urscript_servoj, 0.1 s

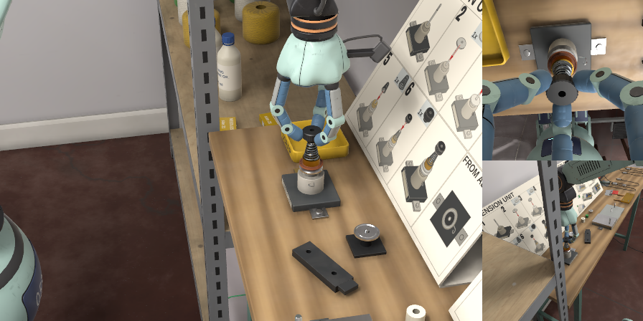R joints 6 11 97 1 60 119, 458 -43 110, 1 0 -100, -57 -82 -1, 22, tips 0 -19 146, 16 10 146, -17 9 146. Torso joints 157. Camera 222 -965 703, 12 82 -56, 99 -16 -3
servoj([0.0984, 0.1870, 1.6970, 0.0259, 1.0545, 2.0719])
rq_move(216)
set_thumb([0.000, -0.019, 0.146])
set_index([0.016, 0.010, 0.146])
set_middle([-0.017, 0.009, 0.146])
set_torso([0.157])

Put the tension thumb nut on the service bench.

servoj([0.0997, 0.1868, 1.6941, 0.0292, 1.0596, 1.6329])
rq_move(243)
set_thumb([0.000, -0.008, 0.141])
set_index([0.002, 0.001, 0.138])
set_middle([-0.002, 0.002, 0.138])
